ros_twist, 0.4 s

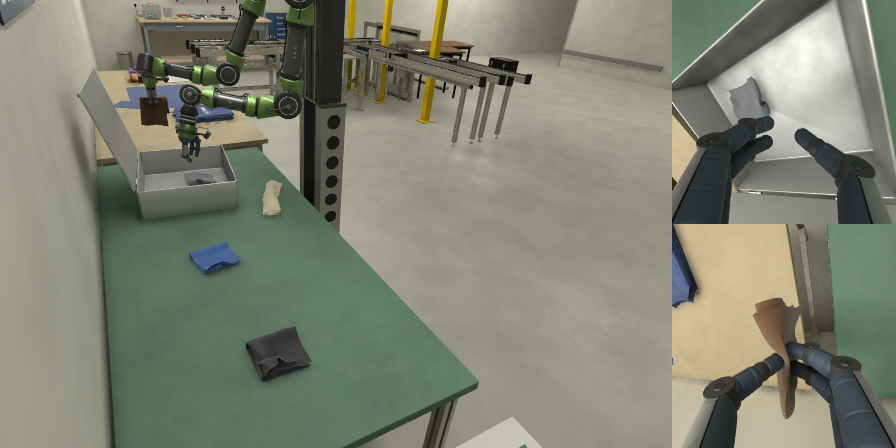R 531 -511 272, -4 -34 -94, 10 94 -34, 0, tips 0 -8 142, 12 9 145, -12 10 145. L 471 70 198, -7 -32 -94, 57 77 -30, 23, tips 0 20 146, 12 -19 147, -12 -19 147. Base. Camera 683 1665 817, -41 -76 -51, -89 45 4

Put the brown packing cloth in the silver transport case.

right_twist: {linear: {x: 0.000, y: 0.008, z: 0.004}, angular: {x: 0.00, y: 0.00, z: 0.00}}
right_gripper: {position: 0.000}
right_thumb: {thumb_x: 0.000, thumb_y: 0.000, thumb_z: 0.000}
right_index: {index_x: 0.000, index_y: 0.000, index_z: 0.000}
right_middle: {middle_x: 0.000, middle_y: 0.000, middle_z: 0.000}
left_twist: {linear: {x: 0.000, y: 0.007, z: -0.001}, angular: {x: 0.00, y: 0.00, z: 0.00}}
left_gripper: {position: 0.022}
left_thumb: {thumb_x: 0.000, thumb_y: 0.000, thumb_z: 0.000}
left_index: {index_x: 0.000, index_y: 0.000, index_z: 0.000}
left_middle: {middle_x: 0.000, middle_y: 0.000, middle_z: 0.000}
cmd_vel: {linear: {x: 0.012, y: 0.206}, angular: {z: 0.011}}
